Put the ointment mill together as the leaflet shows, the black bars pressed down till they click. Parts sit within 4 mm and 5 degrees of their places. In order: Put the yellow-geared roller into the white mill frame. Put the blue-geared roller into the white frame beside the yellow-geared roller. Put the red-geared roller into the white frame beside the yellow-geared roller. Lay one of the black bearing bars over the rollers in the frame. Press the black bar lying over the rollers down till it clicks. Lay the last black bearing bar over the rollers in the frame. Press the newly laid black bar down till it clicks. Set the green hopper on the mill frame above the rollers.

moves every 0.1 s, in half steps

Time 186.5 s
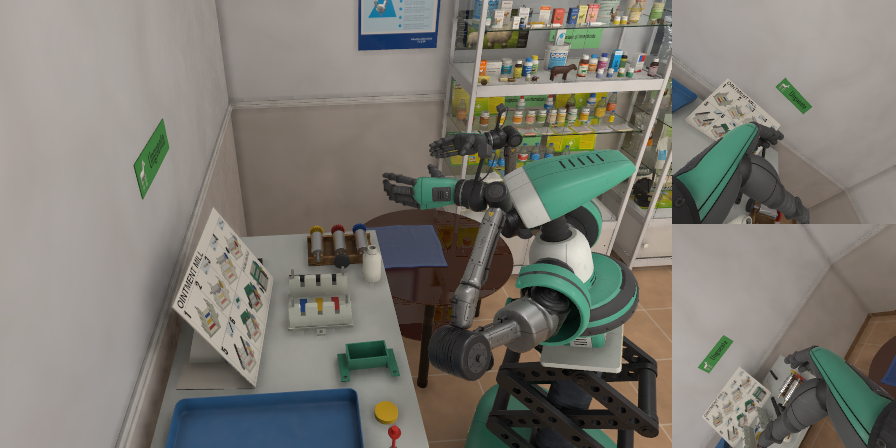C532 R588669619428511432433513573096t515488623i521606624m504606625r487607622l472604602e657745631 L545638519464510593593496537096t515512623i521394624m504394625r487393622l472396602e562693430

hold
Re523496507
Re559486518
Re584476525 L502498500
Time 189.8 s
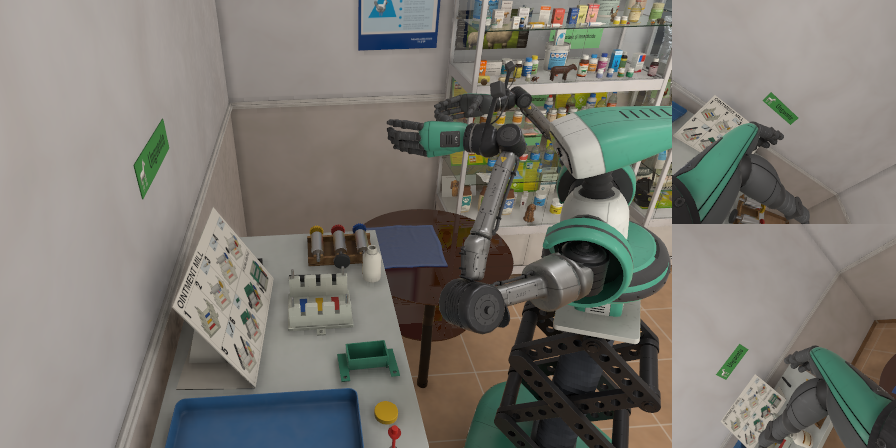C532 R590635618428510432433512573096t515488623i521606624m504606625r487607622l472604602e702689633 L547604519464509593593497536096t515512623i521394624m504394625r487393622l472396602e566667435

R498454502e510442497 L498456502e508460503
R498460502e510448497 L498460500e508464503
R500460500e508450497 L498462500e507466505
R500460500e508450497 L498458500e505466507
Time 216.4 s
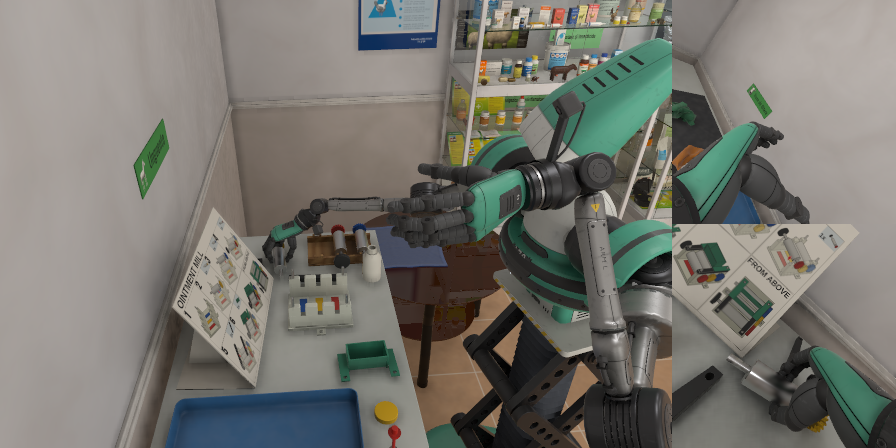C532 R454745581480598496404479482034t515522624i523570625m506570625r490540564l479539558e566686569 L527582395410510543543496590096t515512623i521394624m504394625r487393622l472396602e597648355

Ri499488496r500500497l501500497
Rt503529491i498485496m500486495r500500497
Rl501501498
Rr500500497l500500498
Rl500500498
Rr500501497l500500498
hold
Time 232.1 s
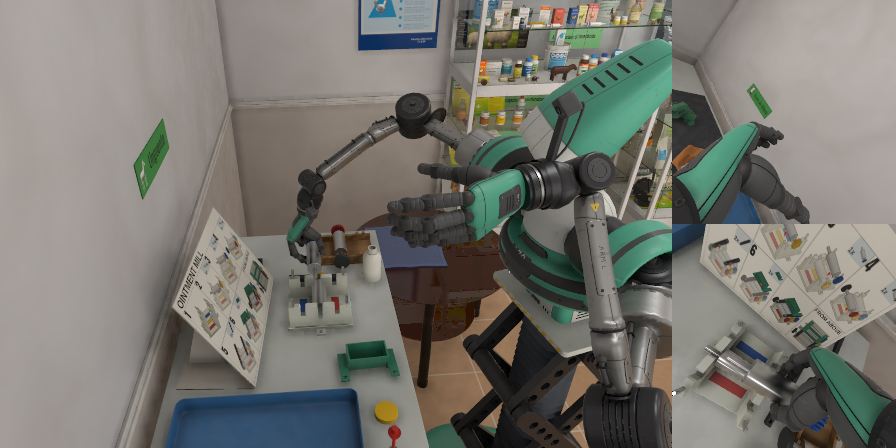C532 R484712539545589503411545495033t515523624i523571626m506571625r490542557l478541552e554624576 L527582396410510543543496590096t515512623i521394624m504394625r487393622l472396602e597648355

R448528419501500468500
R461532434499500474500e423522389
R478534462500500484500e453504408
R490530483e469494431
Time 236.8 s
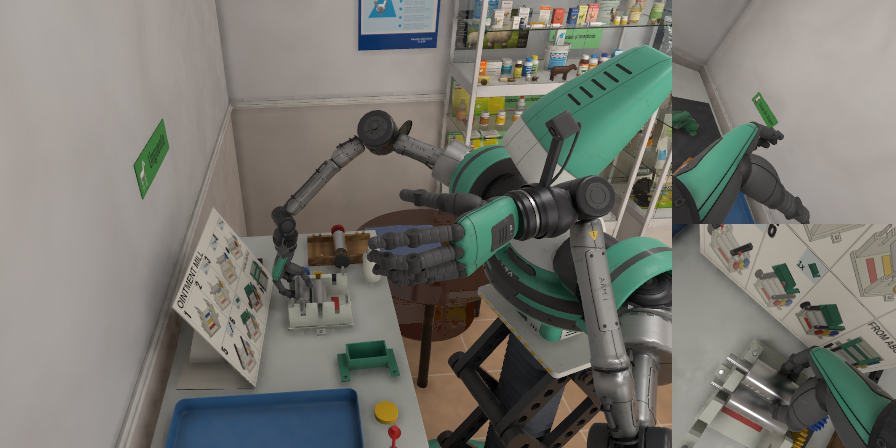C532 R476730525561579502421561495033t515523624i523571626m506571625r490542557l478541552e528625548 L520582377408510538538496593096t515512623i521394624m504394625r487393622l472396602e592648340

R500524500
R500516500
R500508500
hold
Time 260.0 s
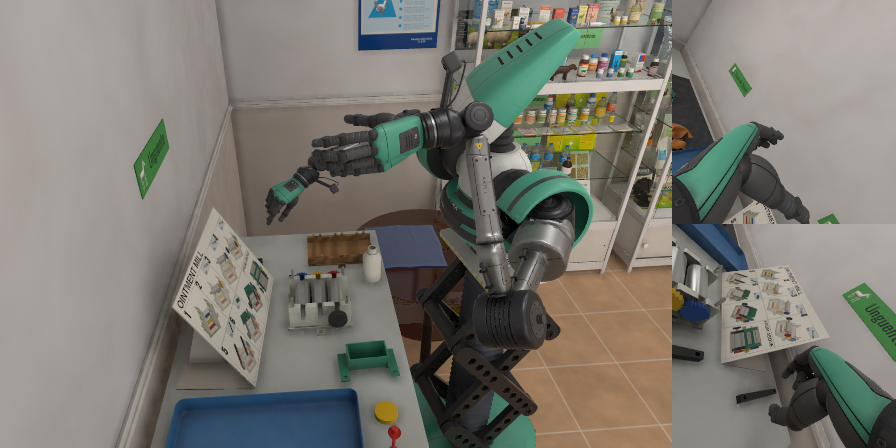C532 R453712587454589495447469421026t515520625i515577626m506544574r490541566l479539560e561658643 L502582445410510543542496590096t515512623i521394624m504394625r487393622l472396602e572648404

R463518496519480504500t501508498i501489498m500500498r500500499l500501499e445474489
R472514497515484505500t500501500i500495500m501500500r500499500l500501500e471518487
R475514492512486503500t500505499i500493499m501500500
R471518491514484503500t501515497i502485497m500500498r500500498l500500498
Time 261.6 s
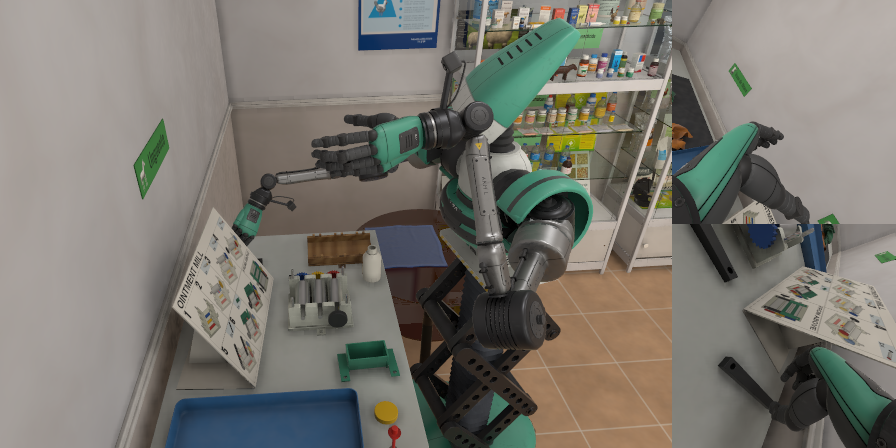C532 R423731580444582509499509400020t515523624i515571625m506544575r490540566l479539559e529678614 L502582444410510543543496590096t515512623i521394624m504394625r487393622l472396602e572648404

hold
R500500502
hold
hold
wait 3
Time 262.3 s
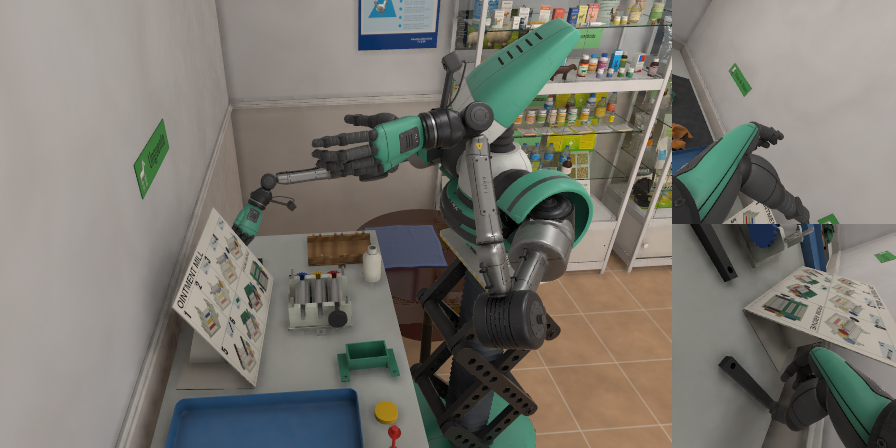C532 R423731580444582509498509400020t515523624i515571625m506544575r490540566l479539559e529678614 L503582445410510543543496590096t515512623i521394624m504394625r487393622l472396602e572648404

R496516498
R492532499
R488548497
R486552499
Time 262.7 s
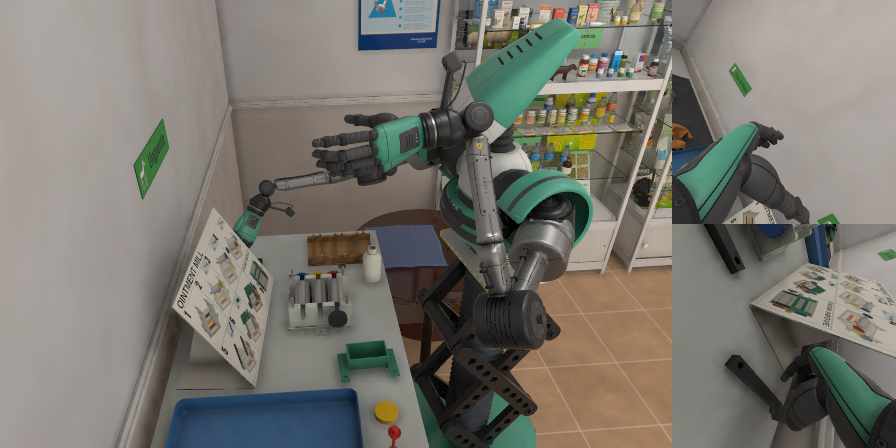C532 R421738579444582509498509400020t515523624i515571625m506544575r490540566l479539559e527680610 L503582445410510543543496590096t515512623i521394624m504394625r487393622l472396602e572648404

R486550499
R488540501
R490530501
R494524503
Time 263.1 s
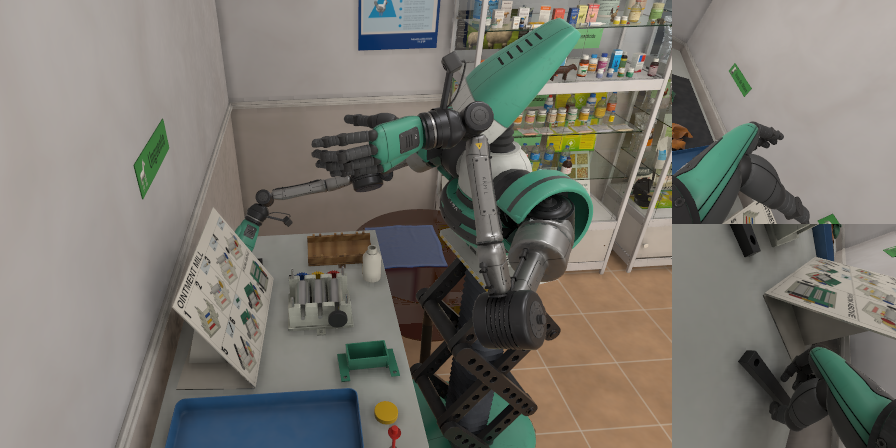C532 R419746580444582509498509400020t515523624i515571625m506544575r490540566l479539559e524681603 L502582445410510543543496590096t515512623i521394624m504394625r487393622l472396602e572648404

hold
hold
R502502500500498500500
hold
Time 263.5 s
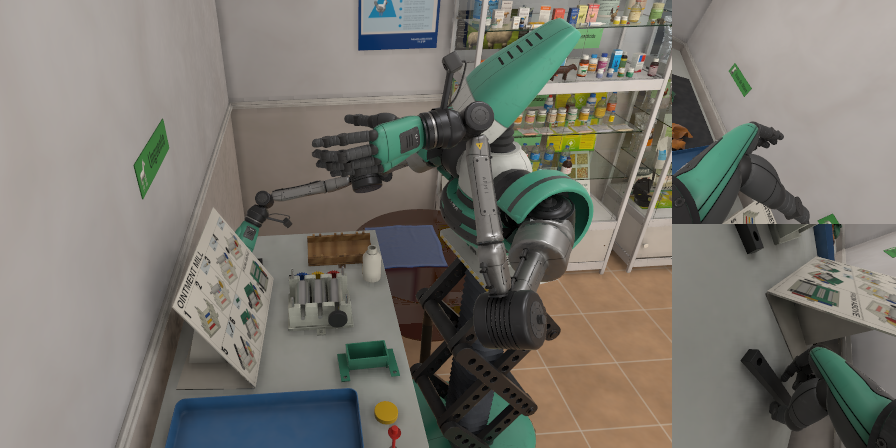C532 R419747580444582508499509400020t515523624i515571625m506544575r490540566l479539559e523681602 L503581445410510543543496590096t515512623i521394624m504394625r487393622l472396602e572648404

R500502500
hold
Ri500500501
Rt500502500i500499500
Rt500504500i500496500
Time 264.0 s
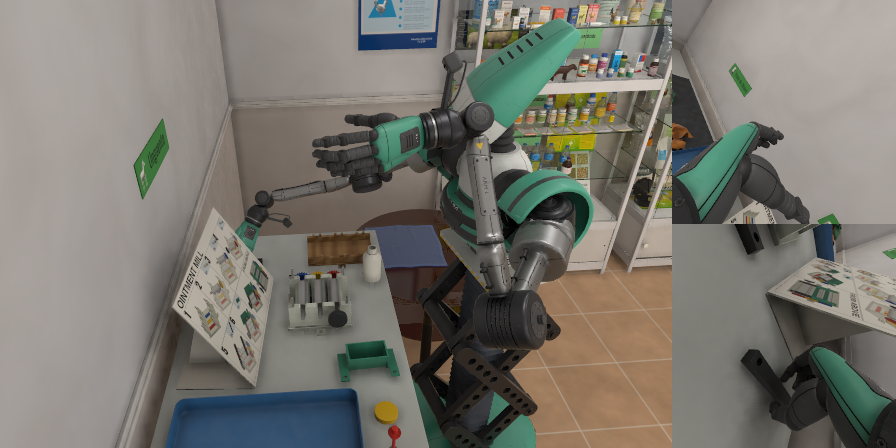C532 R419747580443582508499509400019t515523624i515570625m506543574r490540566l479539559e523681601 L503582444410510543543496590096t515512623i521394624m504394625r487393622l472396602e572648404

Rt500504500i500495500
Rt499504500
Rt500503500i501494500
R500502502t500503500i501494500
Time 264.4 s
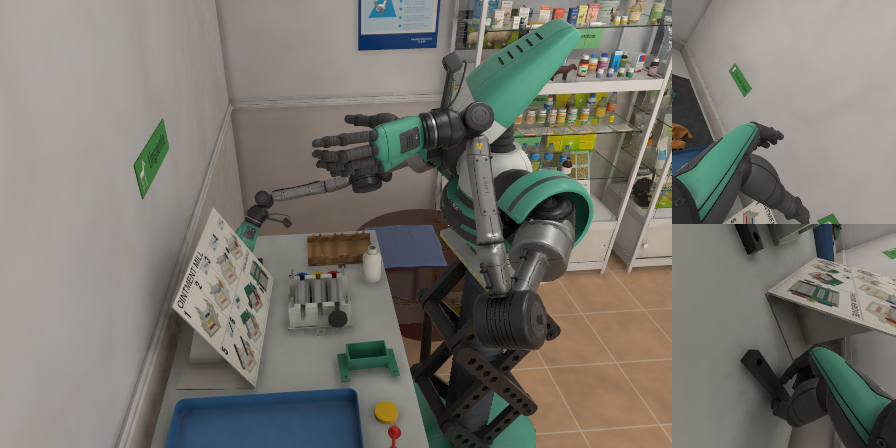C532 R419747579443582508499509400011t515528624i515566626m506543574r490540566l479539559e523681601 L503582444410510543543496590096t515512623i521394624m504394625r487393622l472396602e572648404

Rt500503501i501494500
Rt500503500i501493499
Rt500504500i501493500
Rt500501500i500498500
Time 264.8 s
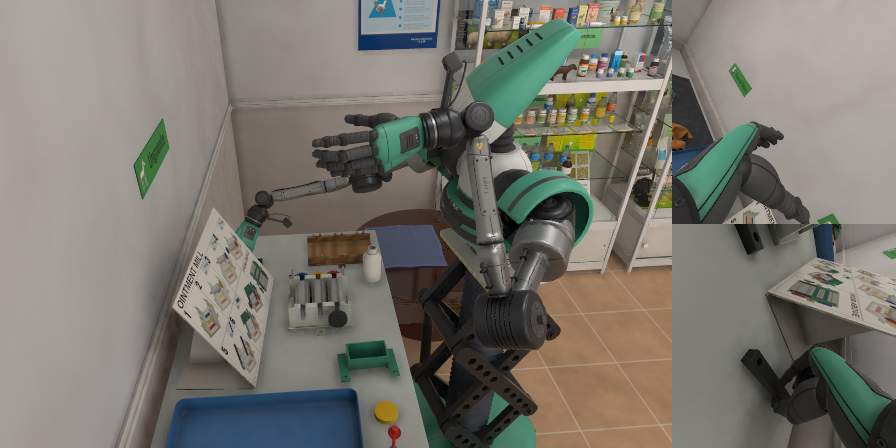C532 R419747579443582508499509400007t515530625i516561626m506544574r490540566l479539559e523681601 L503582444410510543543496590096t515512623i521394624m504394625r487393622l472396602e572648404

Rt500508497i501492497m500500499
Rt501516495i502485494m500500497r500500497l501501498
Rt502521493i503481492
Rm500500497r500500497l501500497
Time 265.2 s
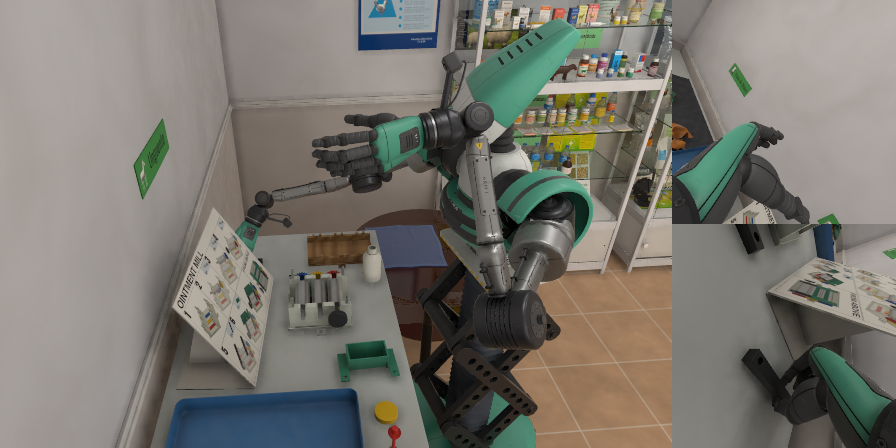C532 R419747580444582508499509400005t515532624i516559625m506544572r490540563l479540557e523681601 L503582444410510543543496590096t515512623i521394624m504394625r487393622l472396602e572648404

Ri503481492m500500497r500500497l500500498
Rm500500497r500500497l500500498
Rm500500497r500500497l500500498
R500498500
R502480500m500500497r500501497l500501498
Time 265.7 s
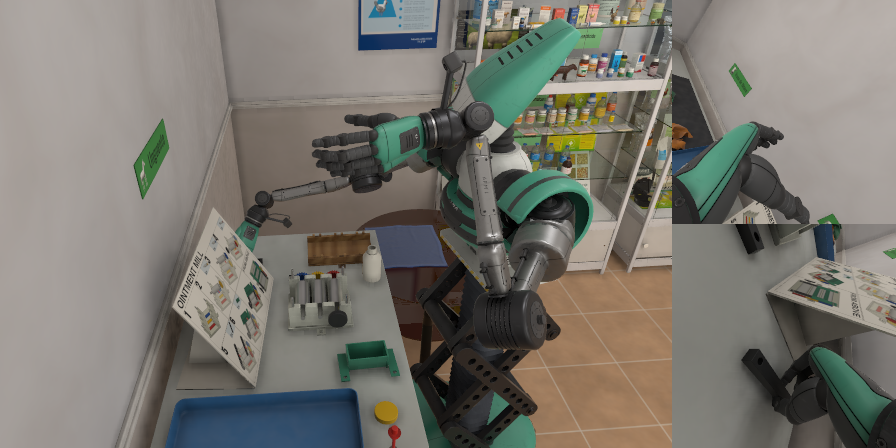C532 R419747580444582508499509400005t515532624i516559625m506544568r490540560l479539554e523681602 L503582444410510543543496590096t515512623i521394624m504394625r487393622l472396602e572648404

R506460499t502517494i503484494m500500497l500501498
R522454496t502511497i502490497m500500497l500501498
R543462490t501509498i501492498m500500497r499501499l500501498
R569474483t501511497i501490497e560498574
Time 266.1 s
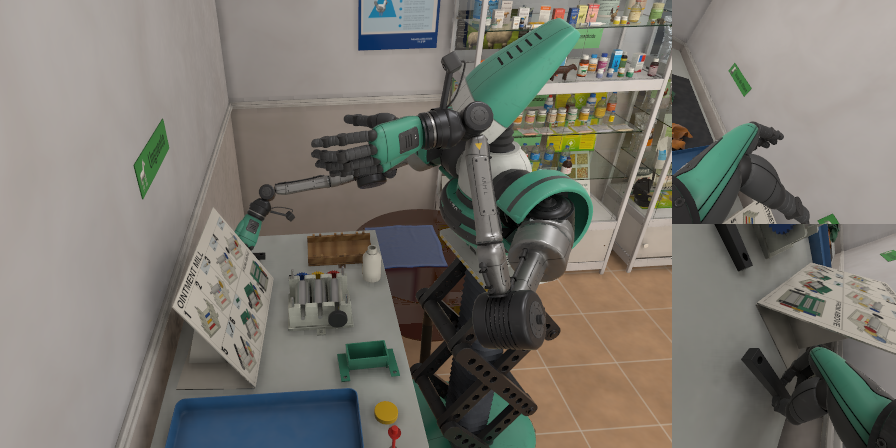C532 R422740579444582508499509400005t515532624i516560626m506544565r490541557l478541552e529682610 L502582445410510543543496590096t515512623i521394624m504394625r487393622l472396602e572648404

R586478477t501513496i502487495m500501498r500501499l500501499
R600480472498498500500t502515495i503485494r500501499
R607480469t502517495i503483494r500502499
R609478467t502519494i503481493
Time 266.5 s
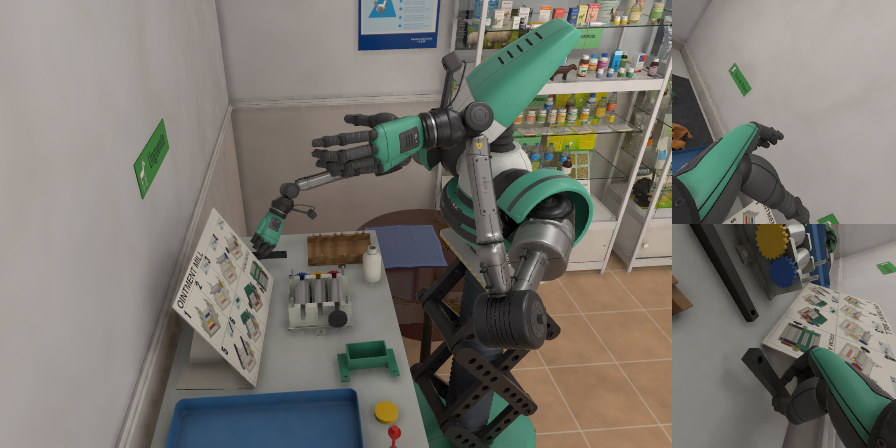C532 R442735574443582508499509400005t515532624i516560625m506545563r490542556l478542551e542678626 L503581445410510543543496590096t515512623i521394624m504394625r487393622l472396602e572648404

R605478467498498498500t502519493
R592480471496498498500i503480492
R576482474
R572482475
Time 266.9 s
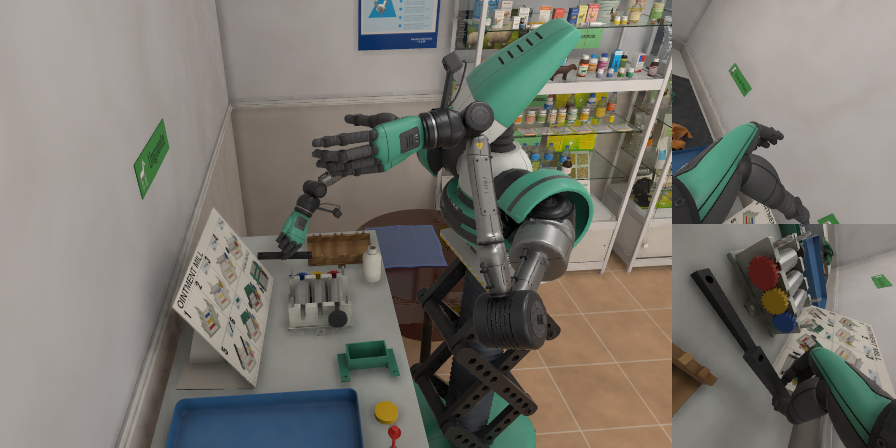C532 R460732569443582506500508400005t515533624i516560625m506545563r490543556l478542551e551666637 L503581445410510543543496590096t515512623i521394624m504394625r487393622l472396602e572648404

R575480470
R587476461498498500500
R590470451
R579468444498496498500
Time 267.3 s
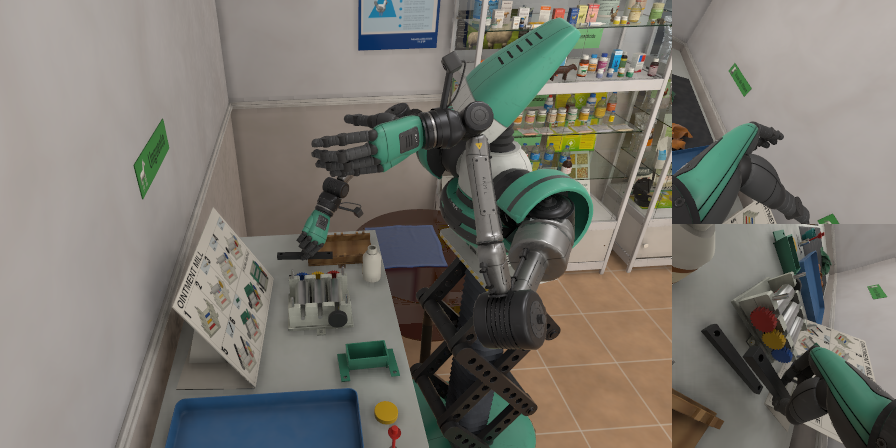C532 R478726561443582505501507400005t515533624i516560625m506545563r490543556l478542551e553651642 L502582445410510543543496590096t515512623i521394624m504394625r487393622l472396602e572648404

R557466442
R534464440498498498500
R520462438496498498500e501562490
R510462435e494582479
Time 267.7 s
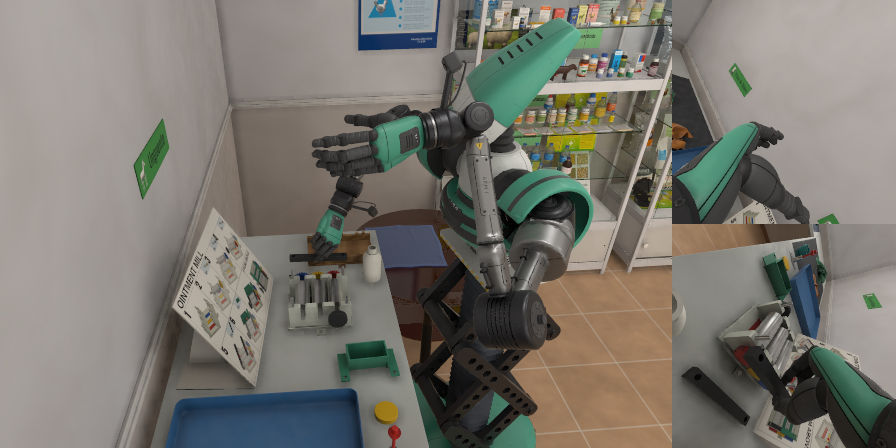C532 R487719549444583503503505400005t515533624i516560625m506545563r490543556l478542551e553656641 L503582445410510543543496590096t515512623i521394624m504394625r487393622l472396602e572648404

R502466436498498500500
R497486452498498500500
R497510474t501512497i503486495
R497518492t500507498i501490497
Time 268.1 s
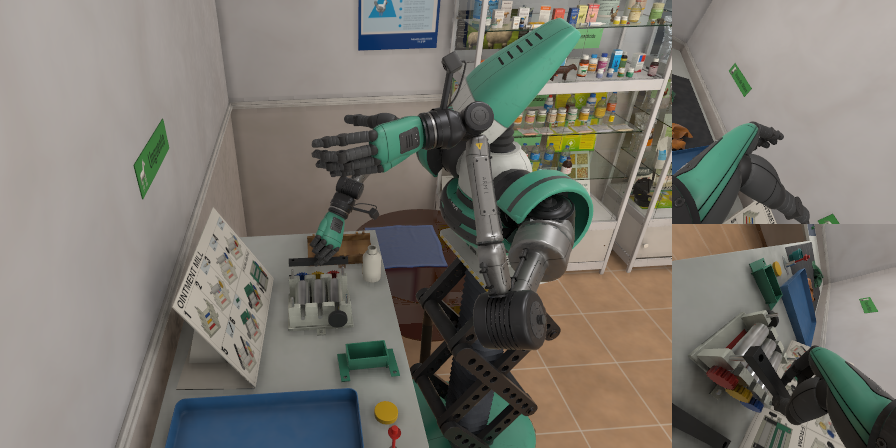C532 R487716539444583501504504400005t515533624i516560625m506545563r490543556l478542551e551670636 L503582444410510543543496590096t515512623i521394624m504394625r487393622l472396602e572648404

hold
Ri501491497
Rt501509498
hold
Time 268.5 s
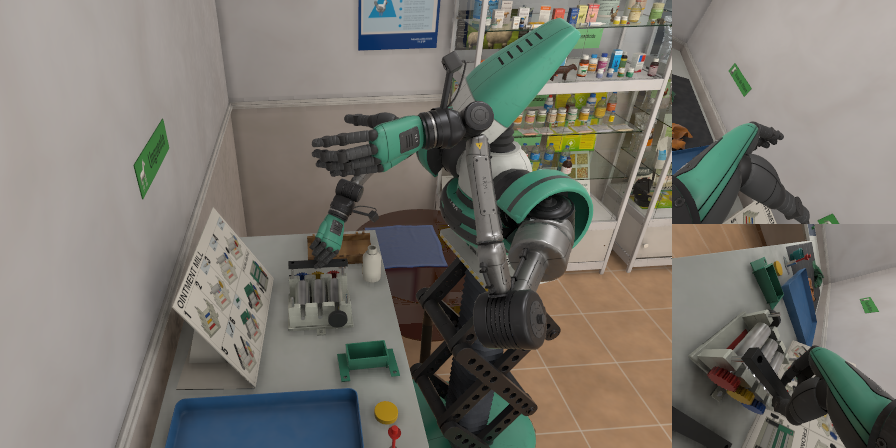C532 R487717538444583501504504400006t515531624i516560625m506545563r490543556l478542551e551671635 L503581445410510543543496590096t515512623i521394624m504394625r487393622l472396602e572648404

hold
hold
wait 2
R500512500502502500500
R498524498504504498500
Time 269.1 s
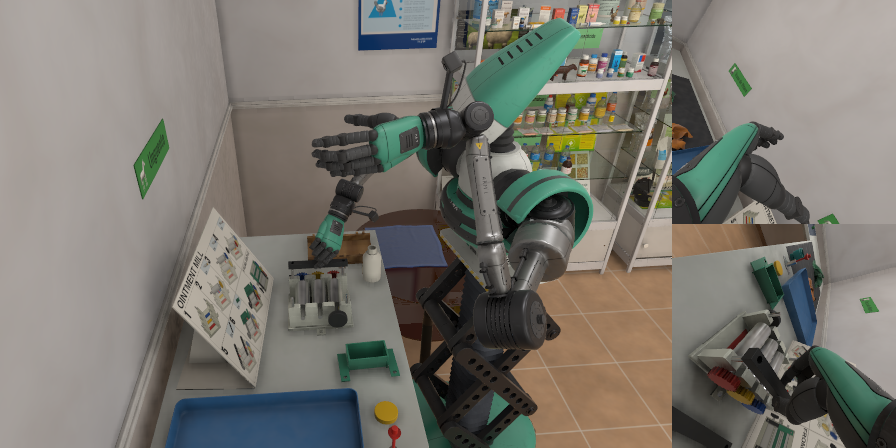C532 R487718539444583501504504400006t515531624i516560625m506545563r490543556l478542551e551672635 L503582445410510543543496590096t515512623i521394624m504394625r487393622l472396602e572648404

R498530498
R500530500
R502526502
R500520500
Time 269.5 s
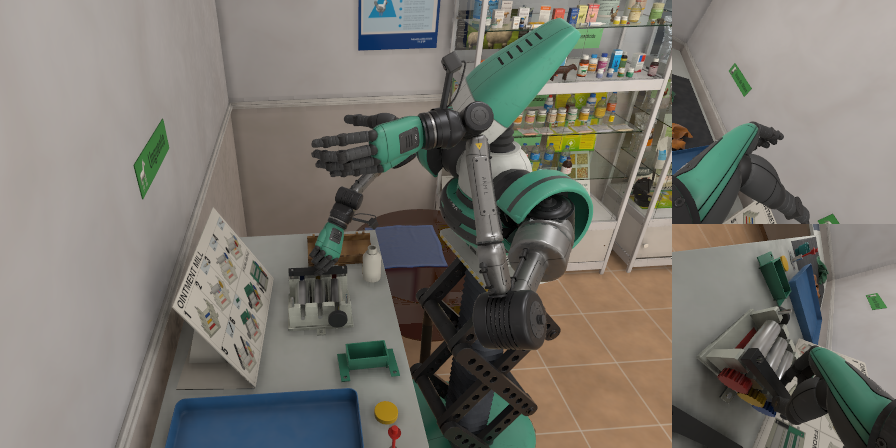C532 R487724539445583503502506400006t515532624i516560625m506545563r490543556l478542551e552675633 L502582444410510543543496590096t515512623i521394624m504394625r487393622l472396602e572648404

R500510500
hold
hold
hold
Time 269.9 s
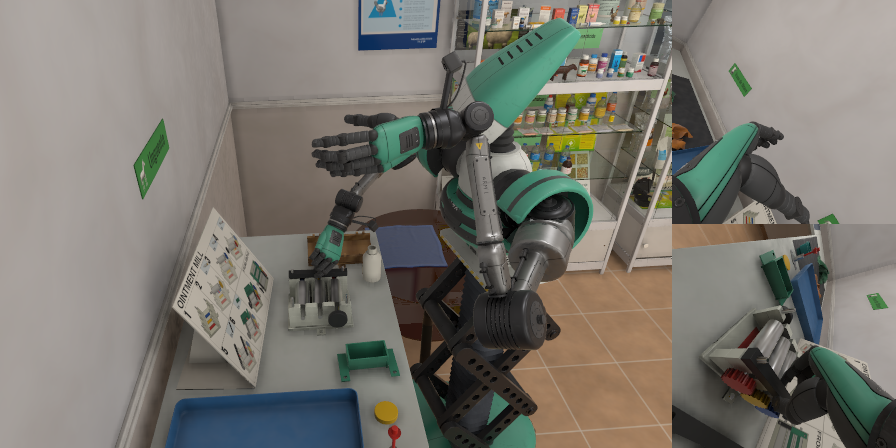C532 R487726538445583503502506400006t515532624i516560625m506545563r490543556l478542551e552676633 L503582444410510543543496590096t515512623i521394624m504394625r487393622l472396602e572648404

Rt501504499i501495499
R500500500500500498500t500501500i500500501
Rt500499500i500501500
Rt500498500i500501499
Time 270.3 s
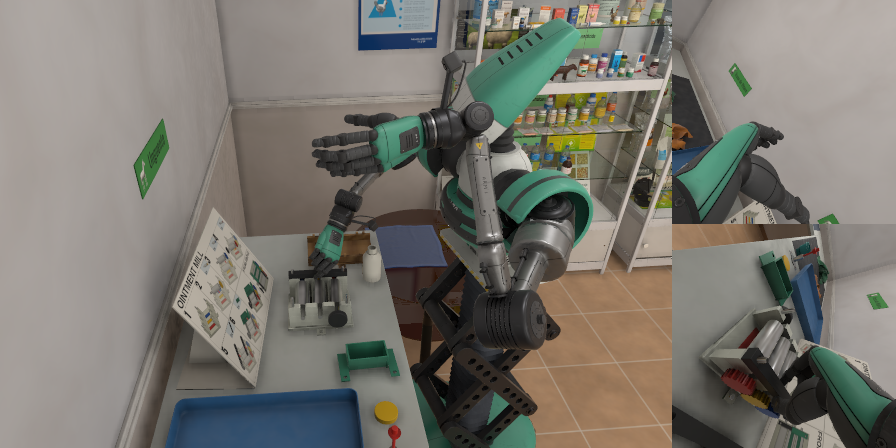C532 R487726538445584503503505400008t515530625i516562626m506545563r490543556l478542551e552676633 L503582445410510543543496590096t515512623i521394624m504394625r487393622l472396602e572648404

Rt500498500i500502499
R500498500t500497500i499503500
Rt500495500i499507500m500499504r500498504l500499503
Rr500499503
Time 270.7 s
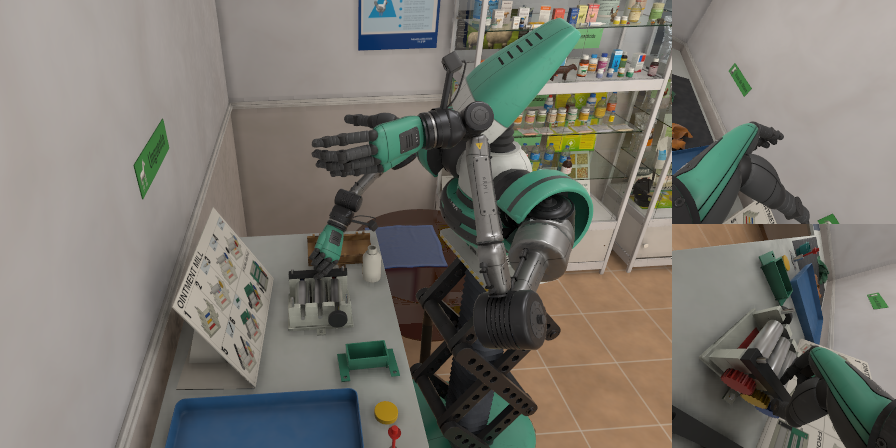C532 R487726538446584503503505400015t515526625i515567626m506544565r490542558l478541552e552676633 L503582445410510543543496590096t515512623i521394624m504394625r487393622l472396602e572648404

Rm500499507r500498507l501498506
Ri500501500m500500505r500499505l500499503
R500490500m500501504r500500504l500500503
R502472498500500498500m500500502r500500502l500500502
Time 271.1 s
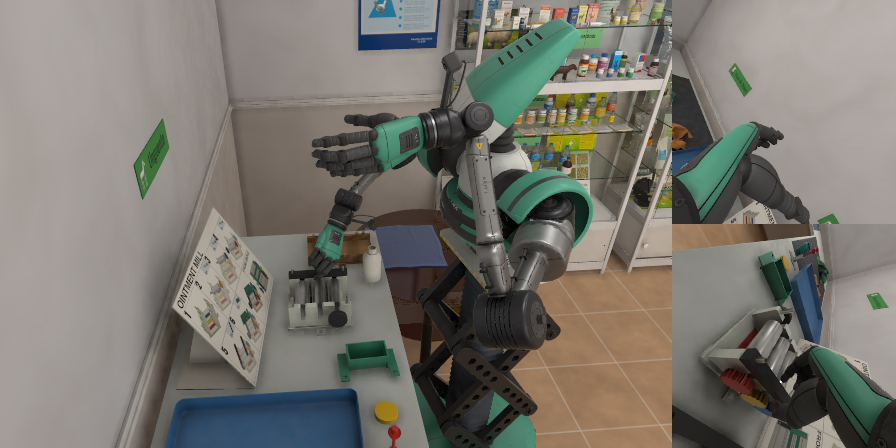C532 R487725538446584503503505400017t515525624i515570625m506544570r490541563l478540557e552676633 L503582445410510543543496590096t515512623i521394624m504394625r487393622l472396602e572648404

R501464492497498490500m500500502r500500502
R500474480494496477500m500500502
R499492474493494471500m500500502l501500501
R500506476493494475500m500500502r500499501
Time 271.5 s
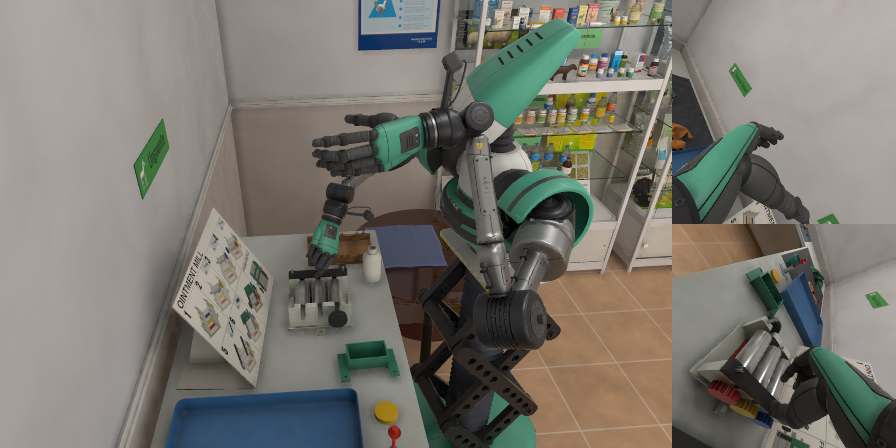C532 R488721534459591499506501400017t515525625i515570625m506544573r490541565l479540559e548676631 L503582445410510543543496590096t515512623i521394624m504394625r487393622l472396602e572648404

R500518484494496482500
R501522492m500500501l500499501
R502524498
R500532502
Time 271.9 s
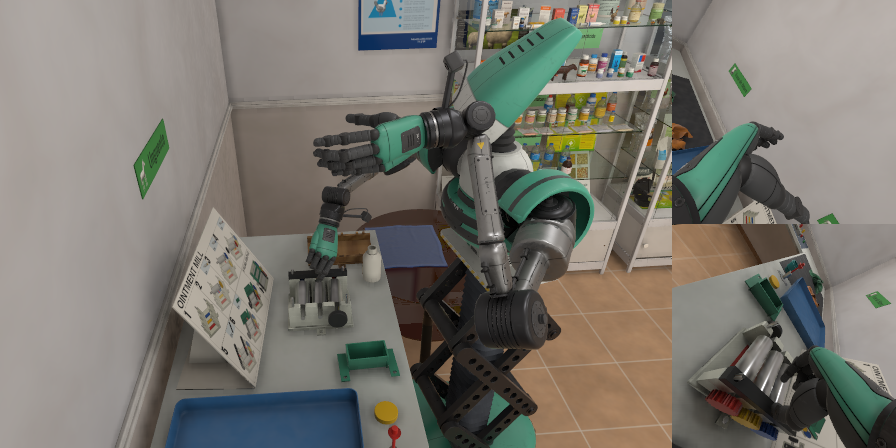C532 R488723533463593497507499400019t511523624i515570625m506544574r490540566l479539560e546679628 L503581445410510543543496590096t515512623i521394624m504394625r487393622l472396602e572648404

R496538502t504502500
R494544503t506502500
R492546503t508502501
Rt510503501
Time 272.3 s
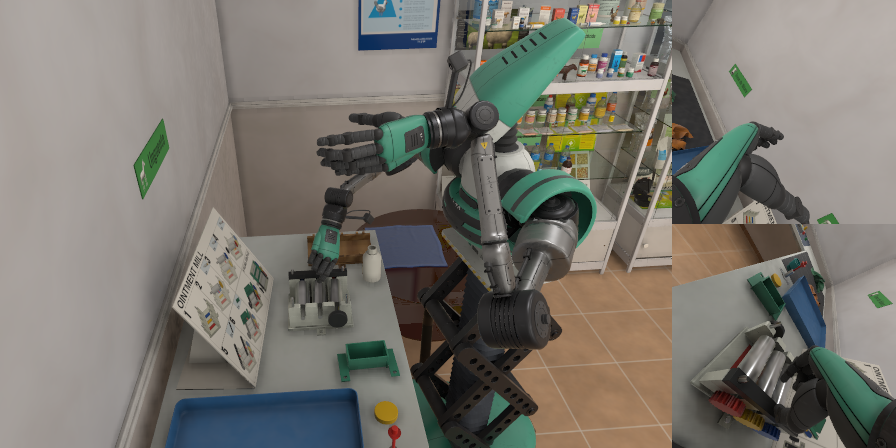C532 R489724533461592498506501400019t508523623i515570625m506544574r490540566l478539560e547679628 L505581445410509543543496590096t515512623i521394624m504394625r487393622l472396602e572648404

Rt512504502
Rt513504502
Rt514504502
Rt516504502
Rt517504502
